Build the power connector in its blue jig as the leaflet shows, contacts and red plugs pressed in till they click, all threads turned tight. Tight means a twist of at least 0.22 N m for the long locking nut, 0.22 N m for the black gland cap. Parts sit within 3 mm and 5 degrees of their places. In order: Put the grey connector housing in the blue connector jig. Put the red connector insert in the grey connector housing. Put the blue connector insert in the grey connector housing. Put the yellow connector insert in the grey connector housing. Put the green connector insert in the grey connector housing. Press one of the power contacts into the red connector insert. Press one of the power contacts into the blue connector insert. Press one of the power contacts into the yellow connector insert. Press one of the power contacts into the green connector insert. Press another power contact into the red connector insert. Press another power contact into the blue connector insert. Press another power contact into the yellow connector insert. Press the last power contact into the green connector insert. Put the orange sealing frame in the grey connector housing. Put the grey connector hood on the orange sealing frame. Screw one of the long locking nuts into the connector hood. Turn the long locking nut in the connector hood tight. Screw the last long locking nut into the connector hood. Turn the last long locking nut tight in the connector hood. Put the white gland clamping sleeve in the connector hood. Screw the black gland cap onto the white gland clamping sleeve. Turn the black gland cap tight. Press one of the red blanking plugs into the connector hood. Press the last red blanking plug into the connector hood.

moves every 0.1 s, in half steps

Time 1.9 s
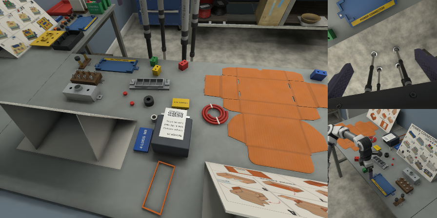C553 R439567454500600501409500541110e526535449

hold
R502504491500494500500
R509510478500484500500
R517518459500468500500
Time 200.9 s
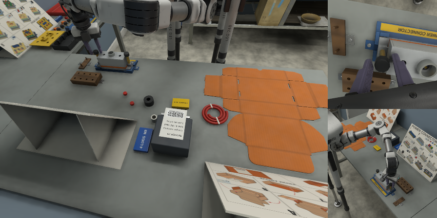C553 R413610425500600500598500520035e486547371

hold
hold
hold
hold
hold
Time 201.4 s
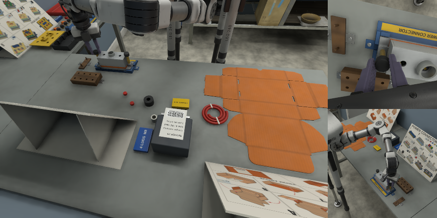C553 R413610424500600500598500522024e486547371

R500500500500532500500
R500500500500568500500
R500500500500598500500
R500500500500614500500
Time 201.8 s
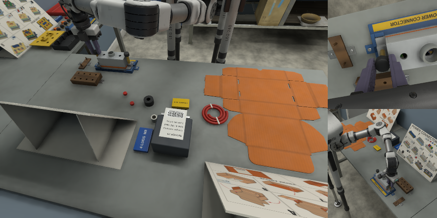C553 R413610425500600500596500472024e486549371

R500500500500624500500
R497500500500628500500
R497500500500628500500
R497500500500626500500
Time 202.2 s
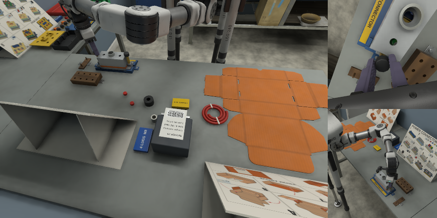C553 R413610424500600500539500408024e485554370

R497498500500626500500e496530496
R497498500500628500500
R497498500501628501500
R499498501501628501500
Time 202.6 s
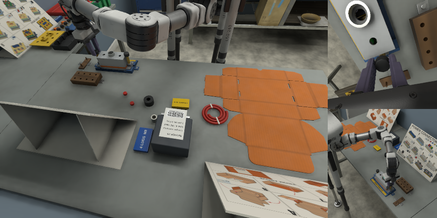C553 R413610424500600500453500412024e484559369

R497498503501626501500
R497498503501626501500
R497498503501628501500
R497498503501628501500
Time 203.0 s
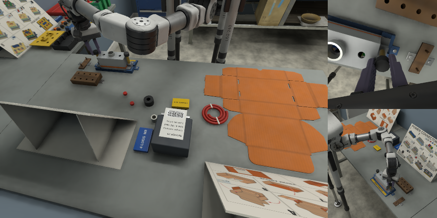C553 R413610424500600500402500481024e484562369

R499498501501628501500
R500498503501628501500
R500498503500628500500e497518500
R499498501500626500500
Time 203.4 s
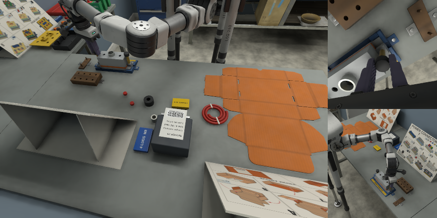C553 R413610424500600500424500565024e483564369

R499498501500626500500
R500498500500628500500
R500498500500628500500
R500498500500624500500
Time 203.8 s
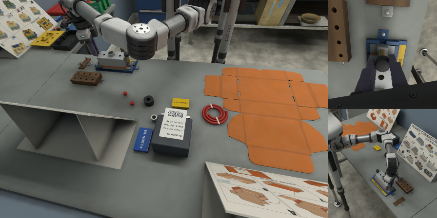C553 R413610425500600500502500600024e483567369

R500498500500610500500
R500498500500588500511
R500498500500552500500
hold
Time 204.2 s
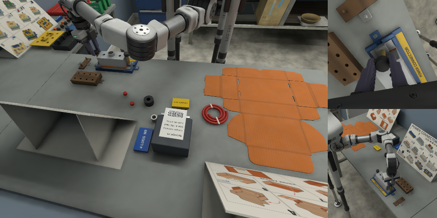C553 R413610425500600500551500586028e483567369

R500498500500504500500
hold
hold
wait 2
R500500500500470500500e501504499
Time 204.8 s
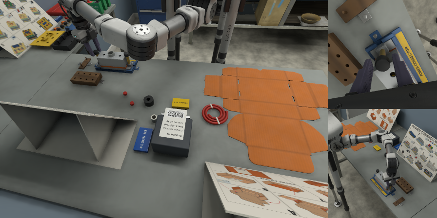C553 R413610425500600500552500586035e483567369

R500500500500436500500
R500500500500404500500
R500500500500386500500
R500500500500376500500
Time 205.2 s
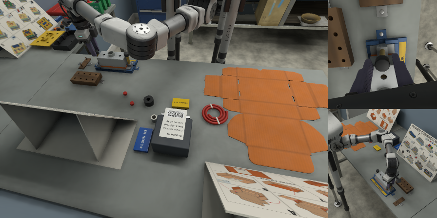C553 R413610425500600500495500600035e483566369

R501500499500374500500e501498499
R501500499500372500500
R500500500501372501500
R500502500500372500500
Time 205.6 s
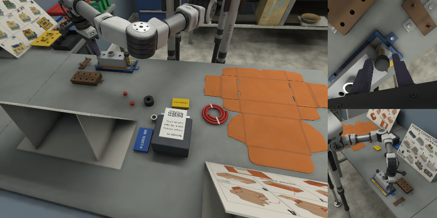C553 R413610425500600500419500559035e483565369

R500500500500374500500
R500500500501374499500
R501500501501374501500
R500500500500372500500
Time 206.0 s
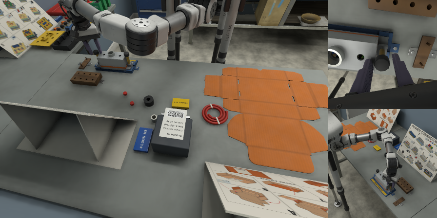C553 R413610424500600500403500474035e484562369

R500500500500372500500
R500500500501372499500
R500500500500374500500e503492500
R500498500500374500500
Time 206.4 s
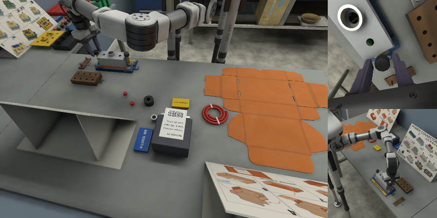C553 R413610424500600500459500409035e484559369

R500500503500374500500
R500500500500372500500
R500500500500374500500
R500500500500374500500
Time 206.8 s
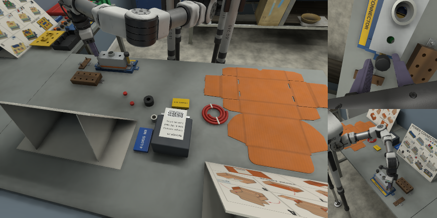C553 R413610424500600500545500411035e485555370

R501500501500374500500
R500500500500372500500
R500500500500376500500
R500502500500392500500
